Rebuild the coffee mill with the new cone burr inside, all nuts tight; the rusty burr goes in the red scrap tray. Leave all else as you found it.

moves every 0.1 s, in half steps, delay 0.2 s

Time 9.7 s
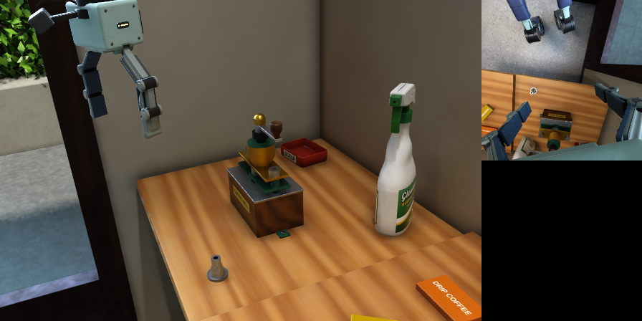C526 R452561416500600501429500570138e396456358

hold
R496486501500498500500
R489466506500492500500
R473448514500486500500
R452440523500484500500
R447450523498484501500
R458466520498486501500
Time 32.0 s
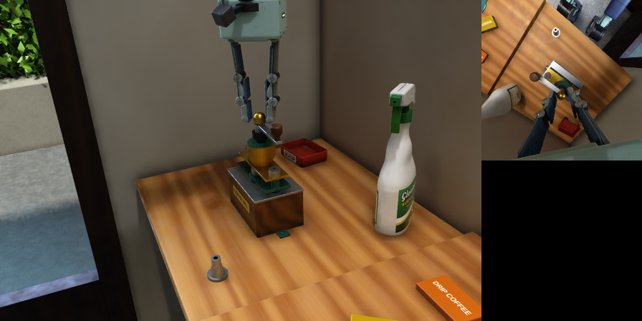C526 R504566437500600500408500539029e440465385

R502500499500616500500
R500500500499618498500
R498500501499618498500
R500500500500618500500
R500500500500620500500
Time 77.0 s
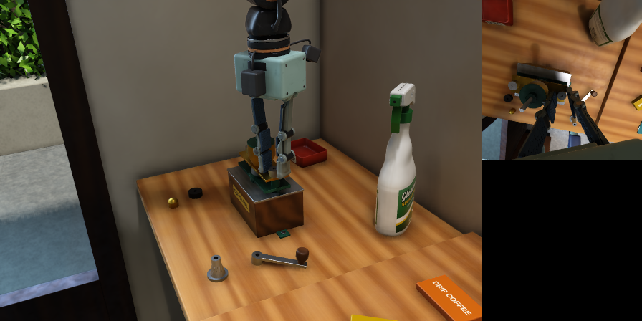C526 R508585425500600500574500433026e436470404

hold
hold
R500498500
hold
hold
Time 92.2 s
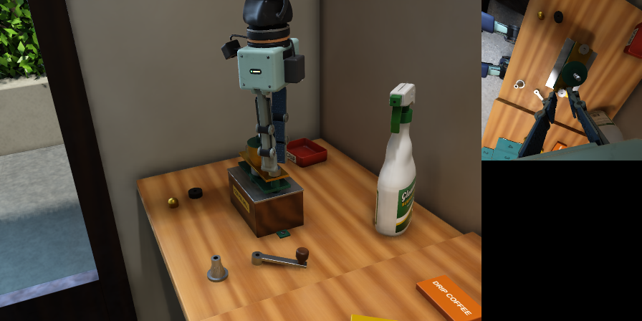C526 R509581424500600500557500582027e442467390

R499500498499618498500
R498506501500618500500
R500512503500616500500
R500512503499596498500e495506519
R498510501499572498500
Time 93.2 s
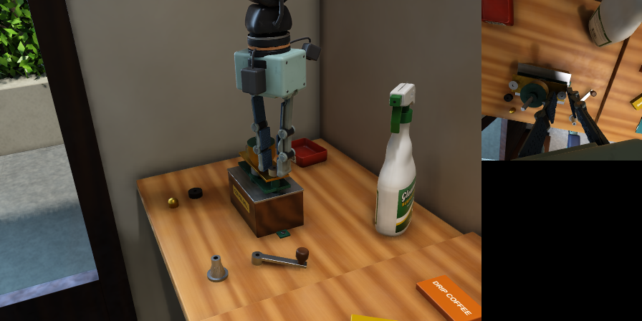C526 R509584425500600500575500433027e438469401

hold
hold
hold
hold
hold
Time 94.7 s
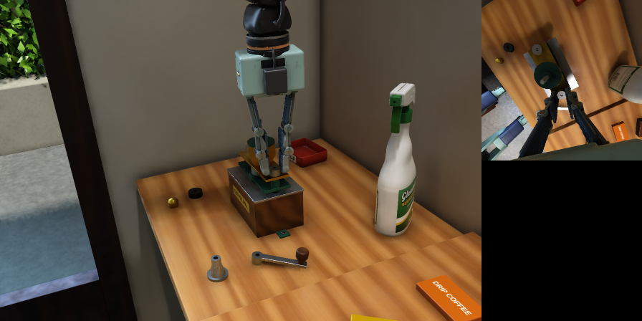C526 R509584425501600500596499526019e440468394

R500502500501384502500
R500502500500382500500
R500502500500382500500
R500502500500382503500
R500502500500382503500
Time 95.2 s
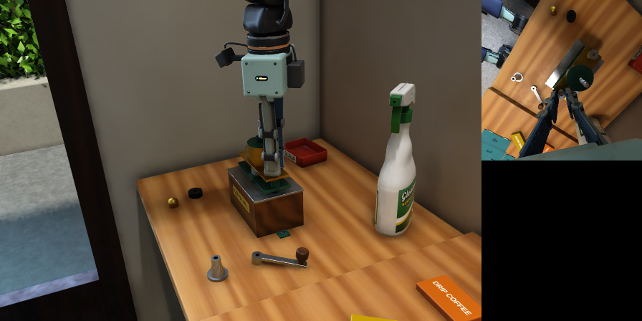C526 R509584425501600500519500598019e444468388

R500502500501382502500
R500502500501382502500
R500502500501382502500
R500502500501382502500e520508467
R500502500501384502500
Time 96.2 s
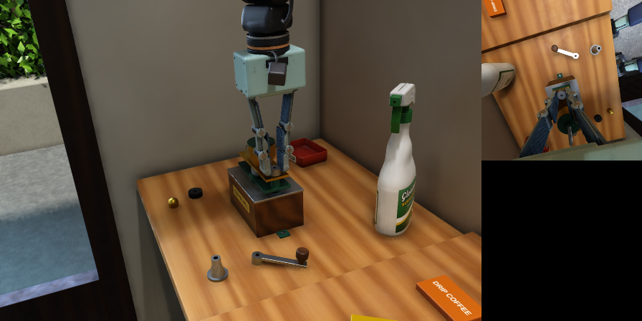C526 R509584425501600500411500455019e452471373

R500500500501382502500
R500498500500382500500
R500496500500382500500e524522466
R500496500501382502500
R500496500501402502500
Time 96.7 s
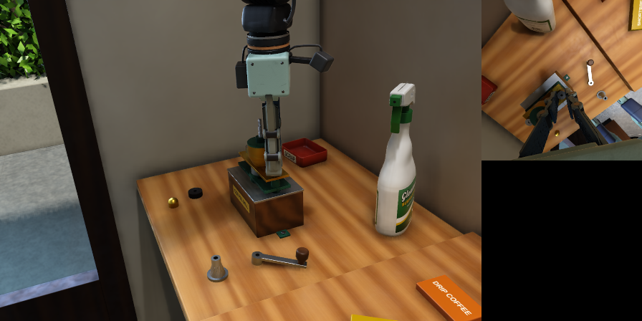C526 R509584425500600500500500400019e457474365

R500500500500426500500
R500500500500456500500
R500500500500484500500
hold
hold
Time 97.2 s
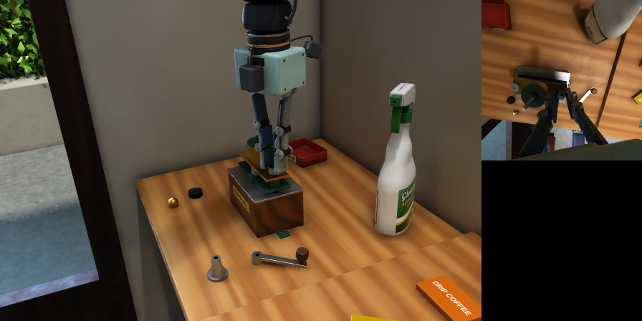C526 R509583425500600500572500430019e462479358

R500478500
R502456499500504500500
R507458489500524500500
R514478482500550500500
R522498470500580500500
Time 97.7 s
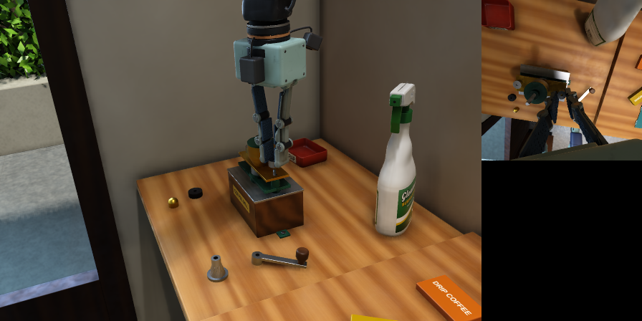C526 R509578424500600500572500430019e460477358

R524514463500602500500
R528524461500612500500
R528528461497614500500
R527530463497614500500
R526532465499614498500
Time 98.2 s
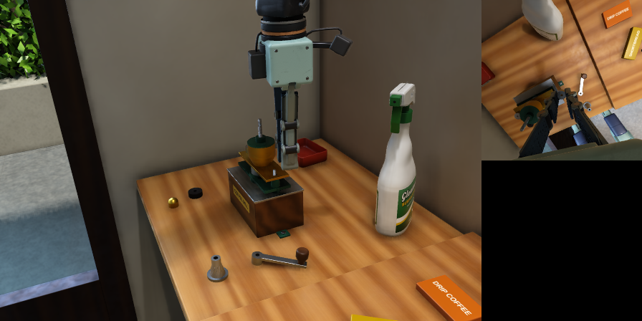C526 R514579416500600500503500400019e457474360

R524534466499614498500
R521536468499616498500
R519540470499616498500
R519542470499616498500e513512513
R517542474500612500500e514514515
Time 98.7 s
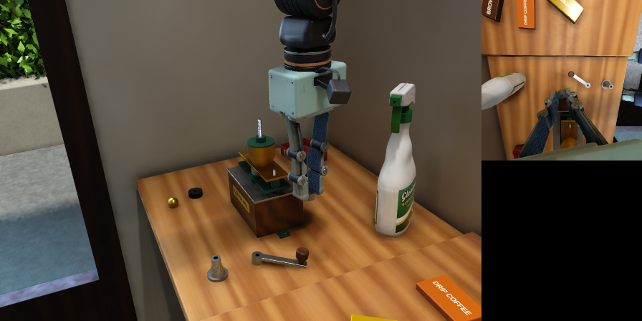C526 R521588407500600500413500450019e458475365

R516546475500614500500
R515546480499612498500
R512548483499606498500
R507550489499576498500
R503548495499544498500
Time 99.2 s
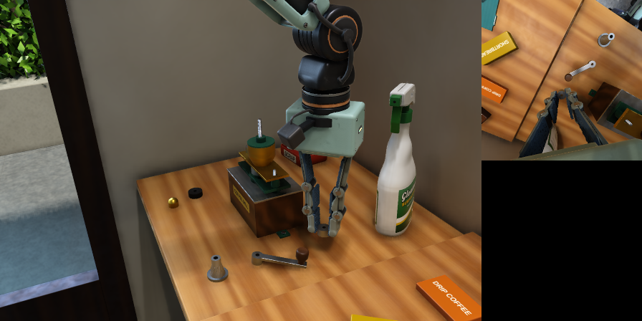C526 R526600400500600500415500553019e462479371

R500538497500518500500
R500524500
R500512500
hold
hold
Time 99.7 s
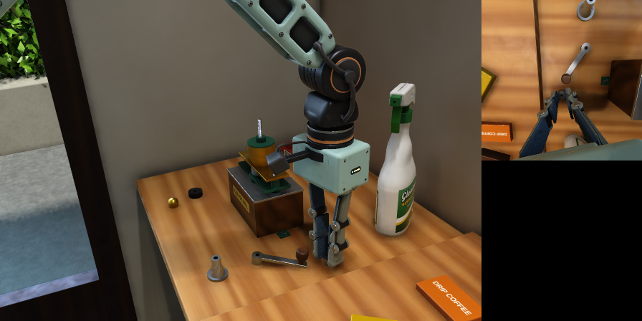C526 R527611398500600500442500581019e466484375

R500500500
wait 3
R500500500500500500510
R500500500500500500508
hold
hold
R498492501500502500500
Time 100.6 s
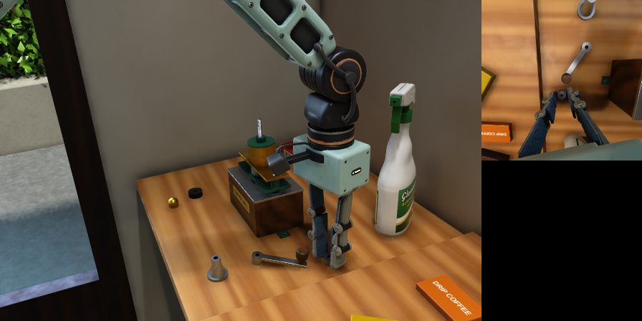C526 R527611398500600500442500581027e466484375

R497470502500504500500
R495442509500518500500
R489420521500550500500
R483408536499578498500
R476408547499590498500
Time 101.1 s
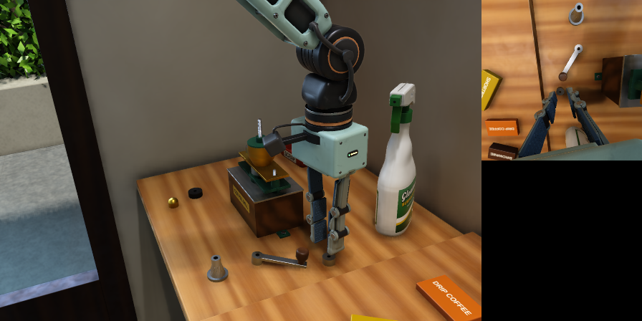C526 R526602400500600500452500588027e462480375

R471412553500596500500
R469418557501596502500
R468422563500596500500
R465426568498596501500
R461430571498596501500
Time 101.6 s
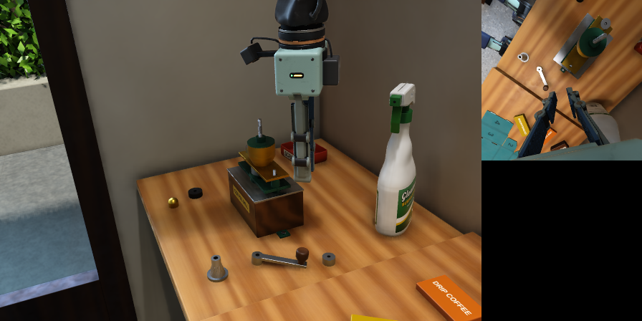C526 R519578414501600500535499594027e447469385

R461436574500596500500
R458444579500598500500
R454458584500598500500
R456482583500596500500
R460514575502596499500
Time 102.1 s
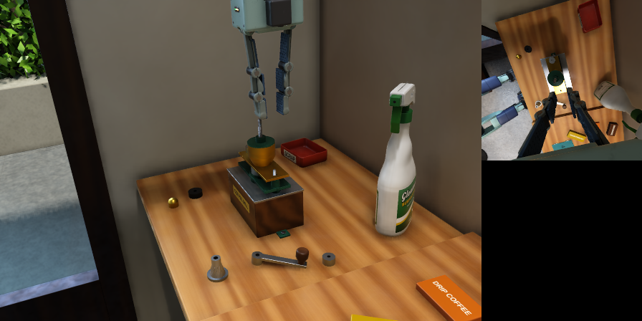C526 R508560434500600500596500529027e435464394

R469550557500592500500
R480580536500582500500
R489594519500562500500e512524531
R497584505502532499500
R500564500
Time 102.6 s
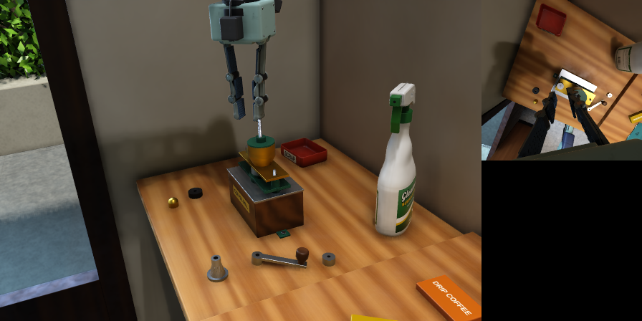C526 R499572450500600499586500449027e431468405

R500544500
R500524500
R499508498
R499502498
hold
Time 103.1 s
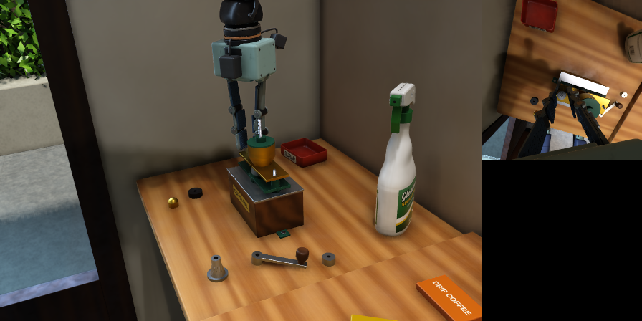C526 R499585450500600500582500442027e434472409

hold
R500500500500500500483
hold
hold
hold
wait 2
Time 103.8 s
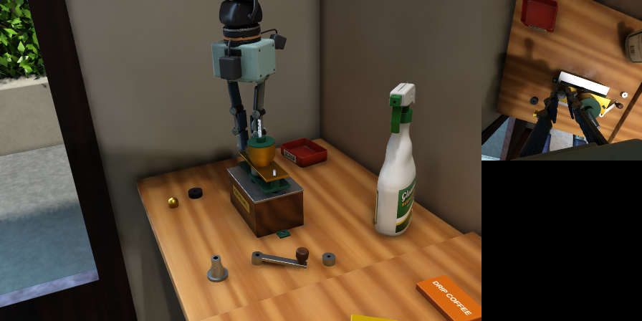C526 R499585450500600500582500442020e434472409

R500500500500490500500
R500500500500466500500
R500500500498438501500
R500500500498408501500
R500500500501388502500
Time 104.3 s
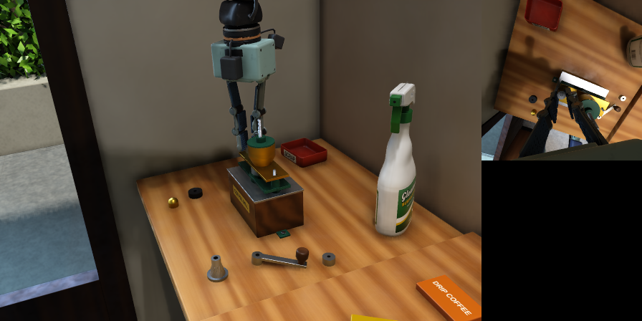C526 R499585450500600500588500452019e435472409

R500500500501384502500
R498500501500384503500
R498500501500382503500
R498500501500382503500
R498500501500384503500
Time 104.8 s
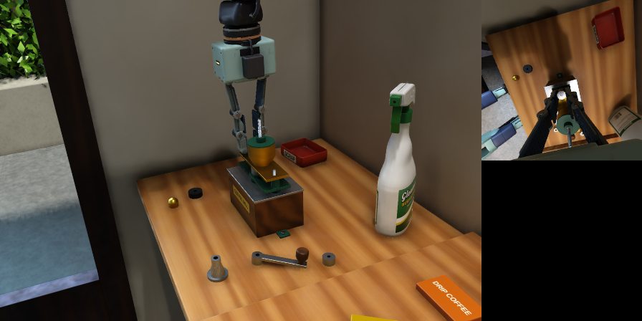C526 R499585450501600500588499547019e439471403

R497500500500382503500
R497500500500380503500
R497500500498382501500
R497500500498382501500e526506475
R497500500498384501500
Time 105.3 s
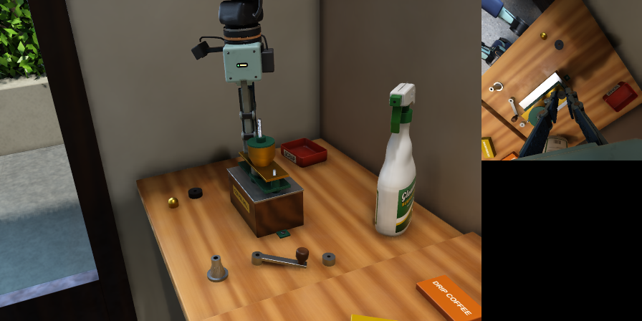C526 R499585450501600500496500600019e444471397

R497500500498382501500
R497500500498382501500
R497500500498382501500
R499500498500382503500
R499500498500384503500
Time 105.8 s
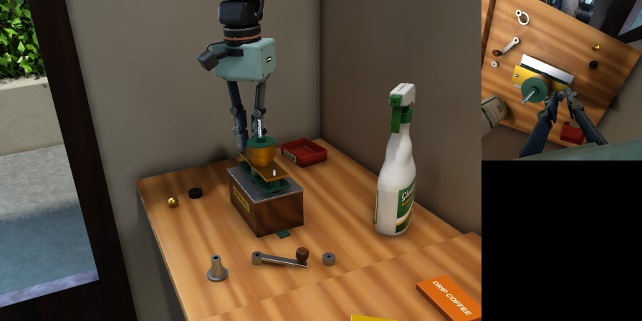C526 R499585450501600500409501541019e450473390

R499500498500382503500
R499500498500382503500
R499500498500384503500e529518472
R499500498498382501500
R500500500498380501500
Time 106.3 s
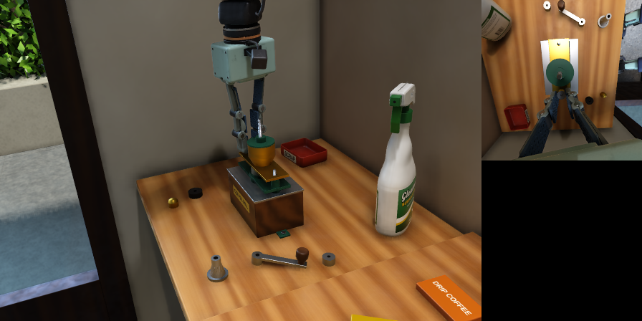C526 R499584450501600500423501437019e456476384

R500500500500382503500
R500500500501382502500
R498500501500382500500e527528473
R498500501500392500500
R498500501501412502500
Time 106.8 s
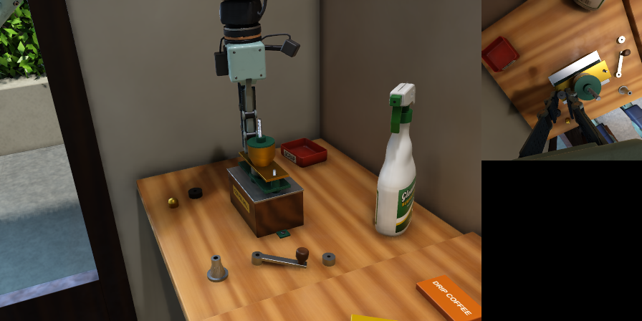C526 R499584450500600500523500403019e463481377

R500500503501442502500
R500500503501472502500
R500500503501492502500
hold
hold
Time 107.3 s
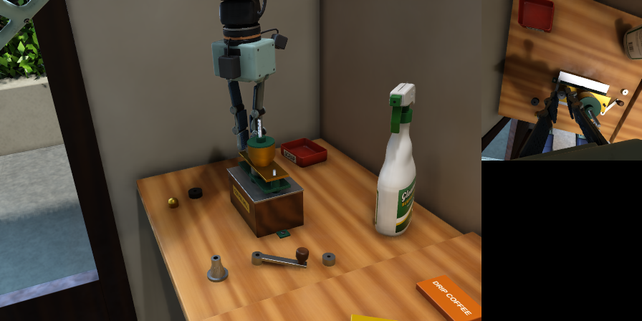C526 R499584450501600499580499440019e468486373

R500500503501502502510
R500500503501502502507
hold
hold
R500498500500510500500
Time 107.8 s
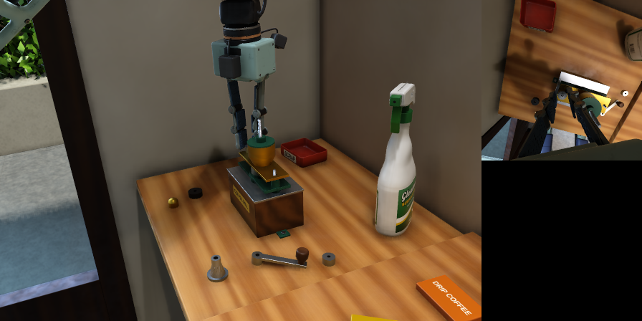C526 R499584450500600500580500440027e468486373

R500494500500534500500
R498490501500562500500
R498488501500590500500
R500488503499610498500
R501492502499618498500
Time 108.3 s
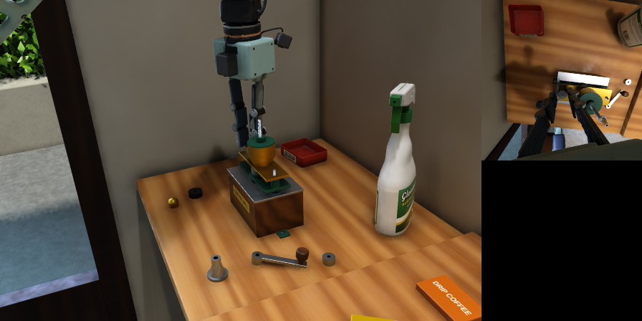C526 R499583450500600500563500422026e466484374

R500498500500618500500
R500500500500618500500
R500500500500620500500e479484522
R500498500499618498500
R499500498499616498500
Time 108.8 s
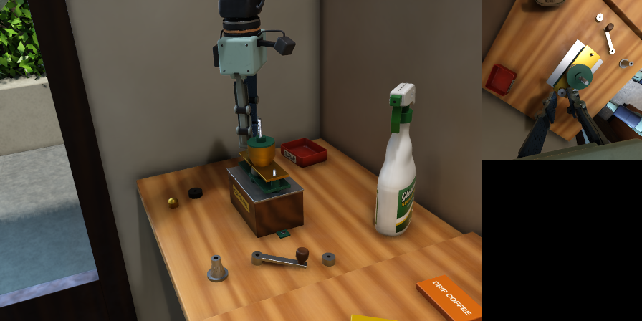C526 R499582450500600500461500408026e458477381

R498500501500616500500
R500500500500616500500
R502500499500618500500
R500500500500618500500
R500500500499616498500
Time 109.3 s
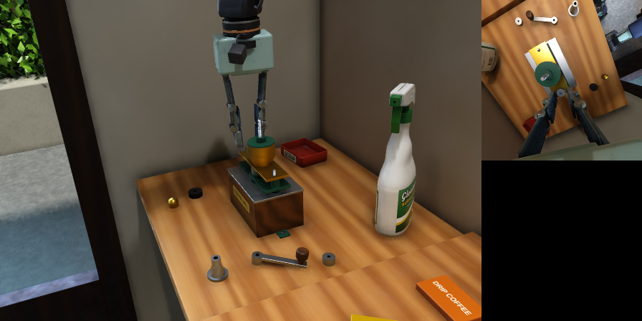C526 R499582451500600500400500495026e452473387

R500500500499616498500
R500500500500616500500e485496517
R502500499500618500500
R502500499500618500500
R498498501499618498500
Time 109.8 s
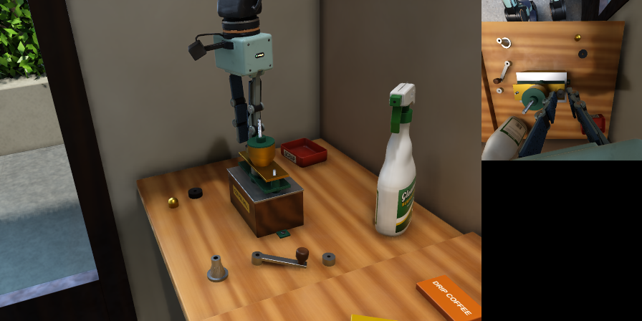C526 R498582451500600500451500587026e446471394

R500500500499616498500
R500500500500616500500
R502500499500620500500
R500500500499616498500
R500500500499618498500
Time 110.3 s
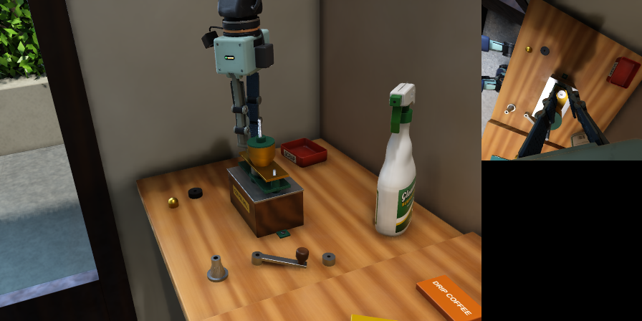C526 R499582451500600500557500582026e441470400

R500504500499618498500
R500508497499618498500e488502520
R500512497502610499500
R502512496502588499500
R500510500500560500500
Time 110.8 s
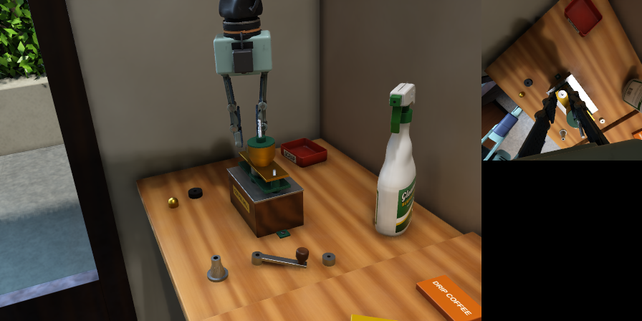C526 R499582451500600499599500486026e436471406

R500504500499528498500
hold
hold
hold
R500502500500498500483
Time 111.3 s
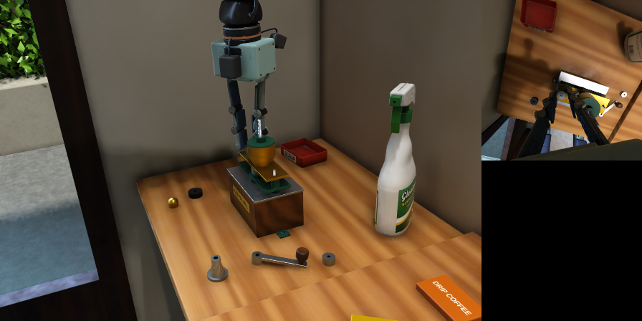C526 R499584450501600500581499442026e434472409

hold
R500500500
hold
hold
hold
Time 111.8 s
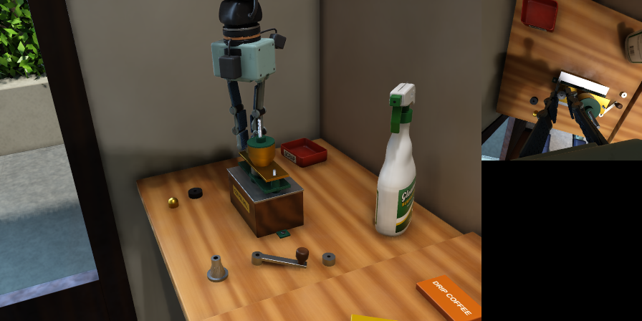C526 R499585450501600500582500443020e434472409

R500500500500492500500
R500500500500468500500
R500500500500438503500
R500500500500408503500
R500500500501390502500
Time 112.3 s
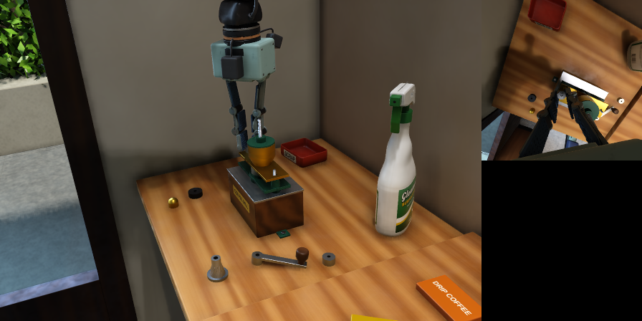C526 R499585450501600500590499457019e435471408

R500500500501382502500
R500500500500382503500
R500500500500382503500
R499500498500382503500
R499500498500382503500
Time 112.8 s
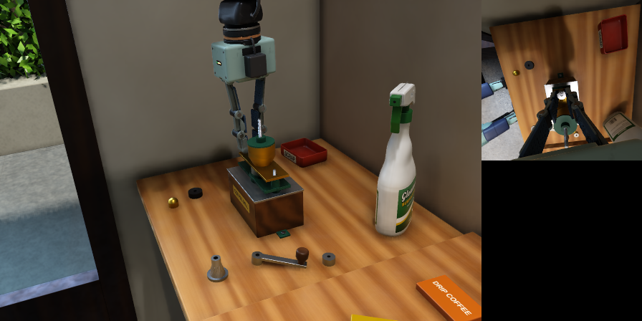C526 R499584450501600500582499557019e439471403

R497500500500384503500
R497500500500384503500
R499500498498382501500e525508473
R499500498498382501500
R499500498498382501500
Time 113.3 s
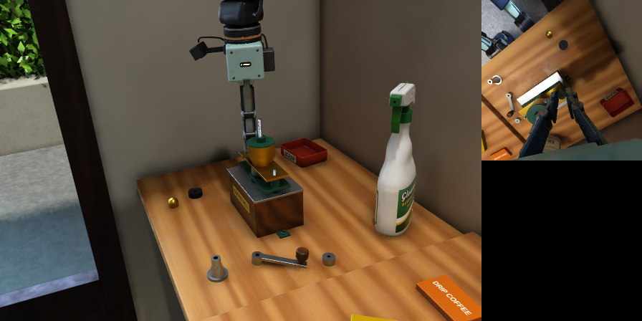C526 R499584450501600500485500599019e445471396

R499500498498382501500
R499500498498382501500
R499500498498384501500
R499500498498382501500
R499500498500382503500
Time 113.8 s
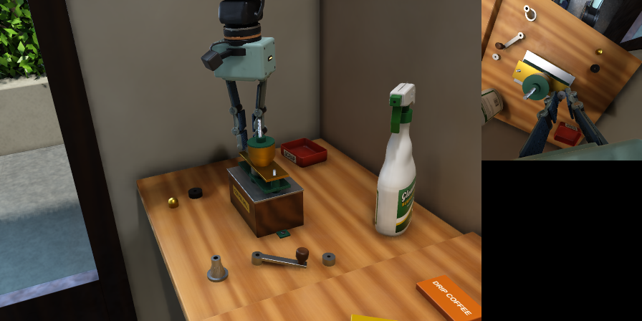C526 R499584450501600500405501531019e451473390

R499500498500382503500
R499500498500382503500e529516469
R500500497500382503500
R500500497500382503500
R500500497500382500500
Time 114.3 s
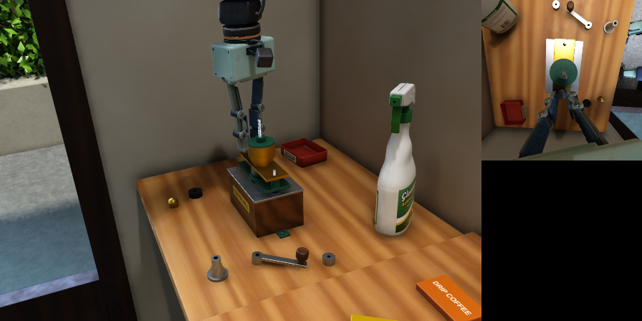C526 R499584450501600500430500428019e457476383

R499500498500382500500
R499500498500382500500
R500500500500382500500
R500500500500392503500e527530476
R500500500498414501500
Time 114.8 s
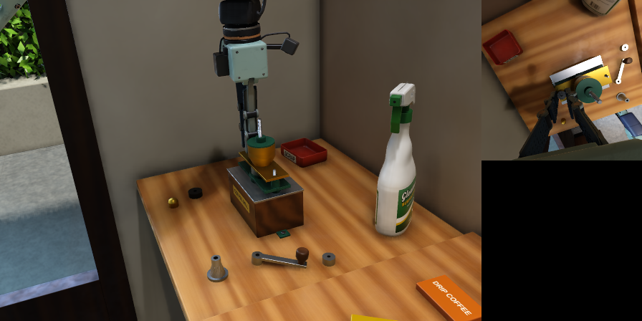C526 R499584450501600500534500406019e464482376

R500500500500442500500
R500500500501472502500
hold
R500500500500498500500
hold
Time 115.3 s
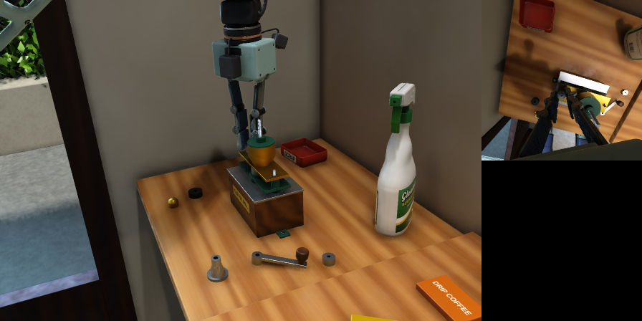C526 R499584450500600500580500440019e468487373

hold
R500500500500502500510
R500500500500502500507
hold
hold
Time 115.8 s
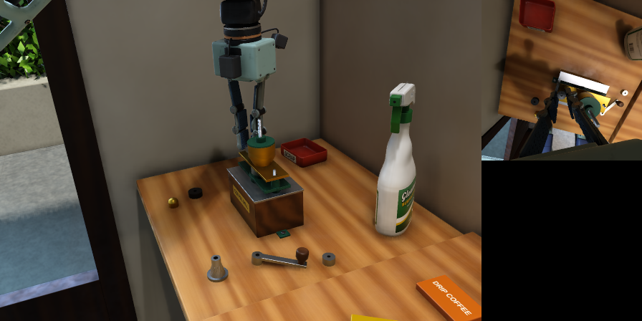C526 R499584450500600500580500440023e468487373

R500498500500508500500
R500494500500532500500
R498490501500562500500
R500488503500592500500
R500488503500610500500e476474518
